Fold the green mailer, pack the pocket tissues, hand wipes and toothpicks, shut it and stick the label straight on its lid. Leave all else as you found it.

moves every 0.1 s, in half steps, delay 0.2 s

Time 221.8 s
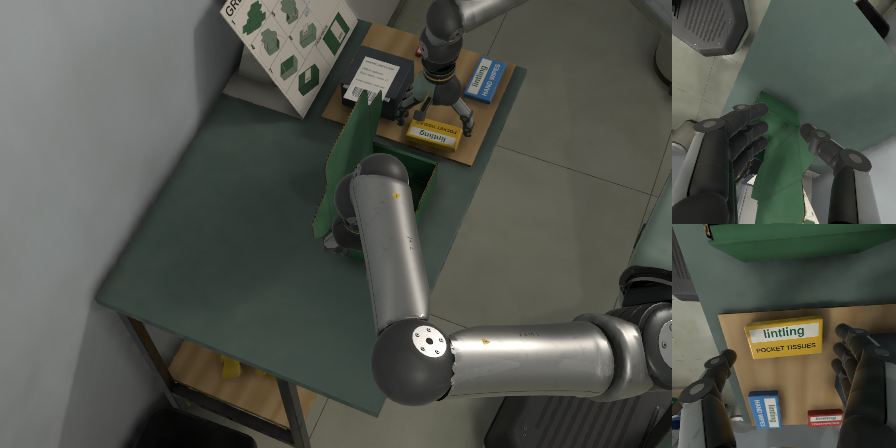C560 R534877527501600500408501538114t500434645i523565647m500565647r477565647e601774541 L498836437498598521401500489036t500528645i523474646m500474646r477474646e516752349

R503524500
hold
hold
Rt500501500i500498500m500499500
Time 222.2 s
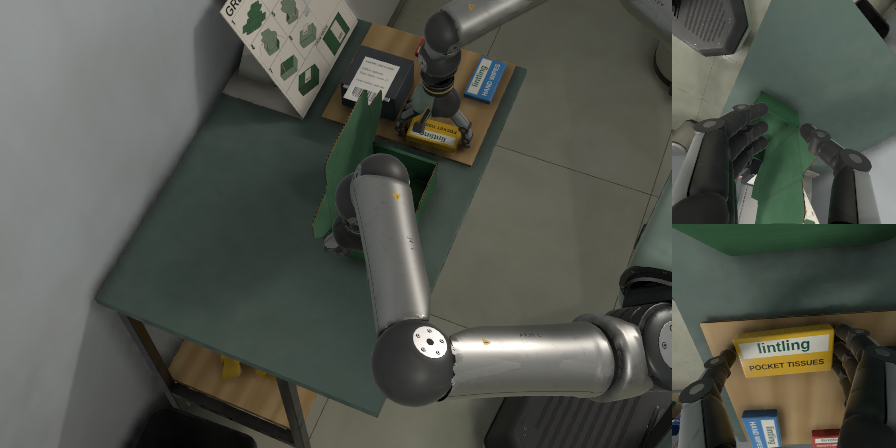C560 R534885527500600500408500538114t500433645i523565647m500565647r477565647e599779541 L498836437498598521401500489036t500528645i523474646m500474646r477474646e516752349

Rt500504500i500495500m500496500r500496500
Rt500508500i500492500m500492500r500492500
Rt500510500i500489500m500489500r500489500
Rt500509500i500488500m500488500r500489500
Rt500500501i500499500m500501500r500501500
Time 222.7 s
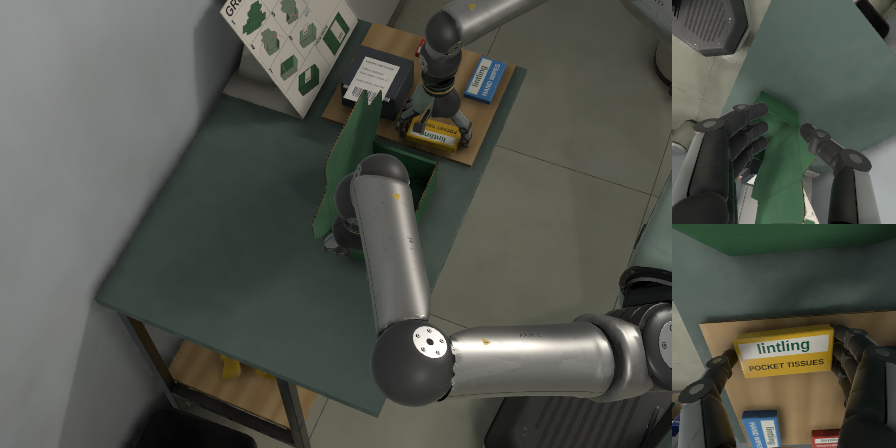C560 R534885527500600500408500538105t500438645i523560646m500561647r477561647e600779541 L498836437498598521401500489036t500528645i523474646m500474646r477474646e516752349

Rt500504502i500499501m500500501r500500501
Rt500512502i500497501m500498501r500497501
Rt500516502i500493501m500494501r500493501
Ri500492501r500492501 L501500498
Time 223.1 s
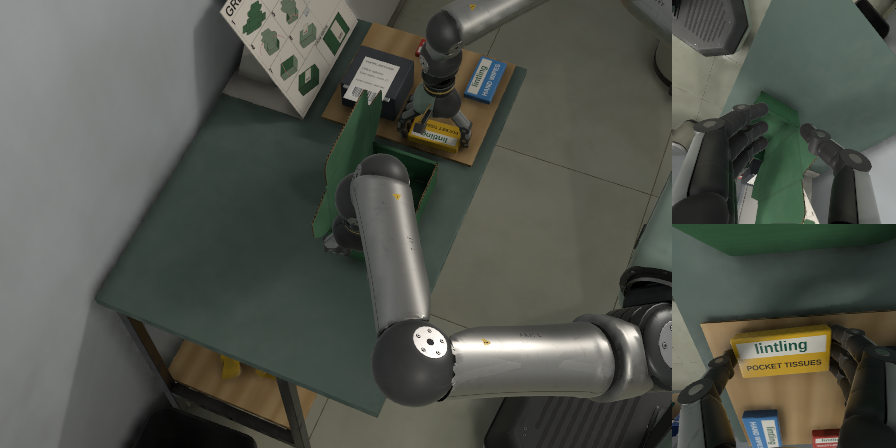C560 R534885527500600500408500538103t500438646i523558646m500559647r477560647e600779541 L498836437498598521401500489036t500528645i523474646m500474646r477474646e516752349

Rt500516501i500489501m500490501r500489501
hold
hold
R502476494r500490501
R501448488
